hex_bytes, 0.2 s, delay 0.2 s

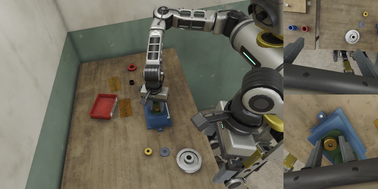R -35 756 648, 0 100 3, -95 -1 30, 35. L 103 480 258, -27 96 1, 4 0 100, 110. Base. Camera 1648, -10 71 70, 99 14 0

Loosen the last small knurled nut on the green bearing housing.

8008008007F77FDD58AE4800800800800800800000800800800
